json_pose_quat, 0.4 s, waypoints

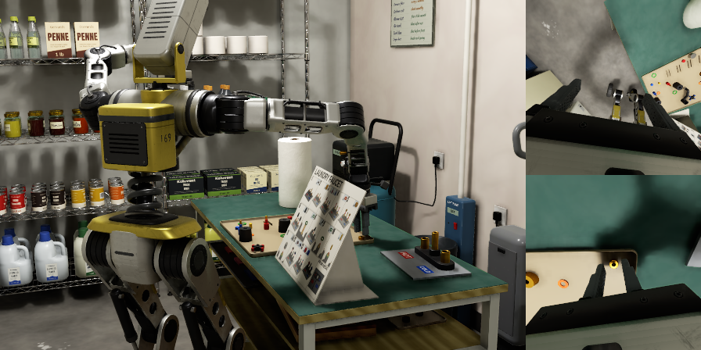R 455 -440 36, 6 -4 -100, -57 -82 0, 30. L 511 264 409, 0 0 -100, 2 -100 0, 110. Base. Camera -1358 -988 581, 88 43 -19, 44 -90 -2
{"right": {"position": [0.455, -0.440, 0.036], "rotation": [0.009, 0.953, -0.300, 0.034], "gripper": 0.030}, "left": {"position": [0.511, 0.264, 0.409], "rotation": [0.000, 1.000, 0.012, 0.000], "gripper": 0.110}, "base": [0.000, 0.000, 0.000]}

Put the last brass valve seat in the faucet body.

{"right": {"position": [0.454, -0.440, 0.023]}, "left": {"position": [0.511, 0.263, 0.410]}}
